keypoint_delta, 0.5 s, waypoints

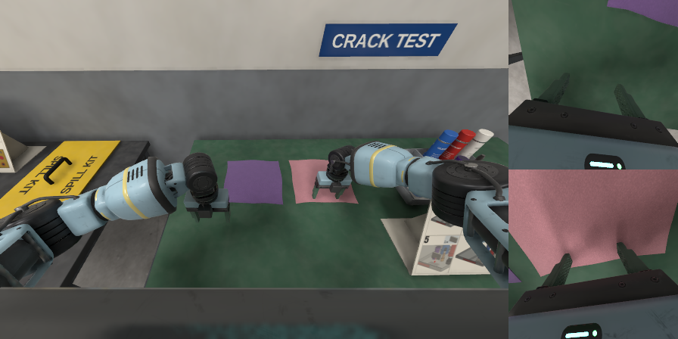R 290 628 464, 0 100 1, 100 0 -1, 83. L -129 530 305, -1 100 0, 100 1 -1, 84. Base. Head 0 46. Camera 641, 0 72 70, 100 0 0

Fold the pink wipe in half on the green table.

R500501500505499500496500500 L499500500501499500501500499 B500500500 E500500
